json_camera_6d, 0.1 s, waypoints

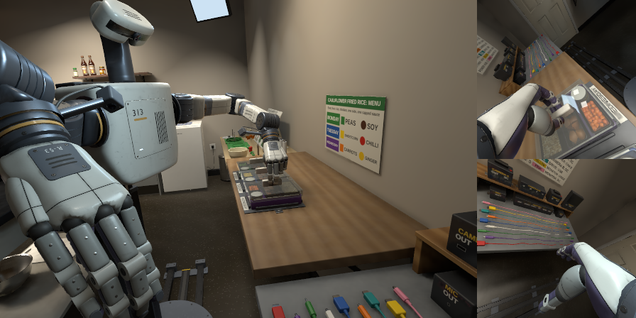R -129 115 254, 7 96 27, 83 9 -55, 96, tips 15 -12 123, 21 106 124, 4 106 125, -13 107 122, -28 104 102. L 117 76 887, 7 97 25, -9 -25 97, 11, tips 14 -35 124, 23 -61 125, 6 -60 125, -10 -43 56, -22 -42 51. Base. Camera 400, -7 -96 -27
{"right": {"position": [-0.129, 0.115, 0.254], "rotation": [0.550, -0.264, 0.792, 0.832, 0.089, -0.548], "gripper": 0.096, "thumb": [0.015, -0.012, 0.123], "index": [0.021, 0.106, 0.124], "middle": [0.004, 0.106, 0.125], "ring": [-0.013, 0.107, 0.122], "little": [-0.028, 0.104, 0.102]}, "left": {"position": [0.117, 0.076, 0.887], "rotation": [-0.994, 0.087, -0.067, -0.086, -0.246, 0.965], "gripper": 0.011, "thumb": [0.014, -0.035, 0.124], "index": [0.023, -0.061, 0.125], "middle": [0.006, -0.060, 0.125], "ring": [-0.010, -0.043, 0.056], "little": [-0.022, -0.042, 0.051]}, "base": [0.000, 0.000, 0.000]}

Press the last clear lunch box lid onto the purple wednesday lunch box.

{"right": {"position": [-0.129, 0.114, 0.254], "rotation": [0.547, -0.264, 0.795, 0.834, 0.088, -0.545], "gripper": 0.096, "thumb": [0.015, -0.012, 0.123], "index": [0.021, 0.106, 0.124], "middle": [0.004, 0.106, 0.125], "ring": [-0.013, 0.107, 0.122], "little": [-0.028, 0.104, 0.102]}, "left": {"position": [0.123, 0.076, 0.888], "rotation": [-0.993, 0.089, -0.072, -0.092, -0.244, 0.966], "gripper": 0.000, "thumb": [0.016, -0.052, 0.118], "index": [0.022, -0.053, 0.122], "middle": [0.006, -0.051, 0.121], "ring": [-0.010, -0.043, 0.056], "little": [-0.021, -0.041, 0.052]}, "base": [0.000, -0.001, 0.000]}
